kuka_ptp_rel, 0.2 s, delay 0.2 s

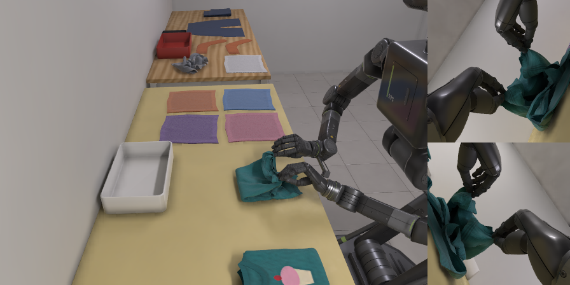R joints 20 38 -74 106 -96 -57 87, 432 -72 92, 98 0 -20, 16 56 81, 0, tips 15 49 122, 22 55 127, 5 48 124, -13 47 122, -27 49 109. L joints 2 29 -49 106 -113 -39 93, 434 71 91, 98 0 -20, -16 56 -81, 0, tips 18 -48 121, 25 -59 127, 5 -51 125, -12 -47 122, -28 -49 109. Torso joints 302. Base. Camera 661 999 823, 0 -85 -53, -100 2 -3

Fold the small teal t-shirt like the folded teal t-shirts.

R: PTP_REL {A1 -0.49, A2 0.90, A3 -0.54, A4 0.25, A5 -1.59, A6 -0.73, A7 1.11}
R: GRIP(0.4)
L: PTP_REL {A1 -0.39, A2 0.59, A3 -0.29, A4 0.16, A5 -0.58, A6 -0.78, A7 0.53}
